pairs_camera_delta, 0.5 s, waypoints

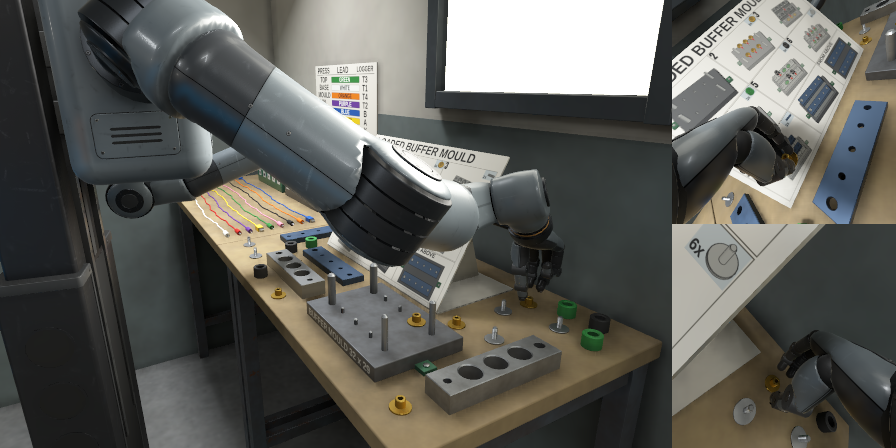R 344 111 833, 4 94 33, 71 -26 66, 32, tips 16 23 124, 26 71 124, 6 71 125, -13 41 66. L 8 -7 1098, 8 95 31, -99 5 9, 5, tips 17 -35 123, 24 -57 125, 6 -56 124, -14 -43 57. Base. Camera 409, -3 -95 -30

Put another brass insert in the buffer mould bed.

R: position x=+0 y=+0 z=-1 grip=+1 thumb thumb_x=+0 thumb_y=+0 thumb_z=+0 index index_x=+0 index_y=+0 index_z=+0 middle middle_x=+0 middle_y=+0 middle_z=+0 ring ring_x=+0 ring_y=+0 ring_z=+0 | L: position x=+57 y=+23 z=-115 rotation rx=-0.3 ry=+0.4 rz=-0.1 grip=-5 thumb thumb_x=+1 thumb_y=-10 thumb_z=-3 index index_x=+0 index_y=+6 index_z=-2 middle middle_x=+0 middle_y=+4 middle_z=-2 ring ring_x=+0 ring_y=+0 ring_z=+0 | base forward=+0 left=+0 turn_left=+0.1
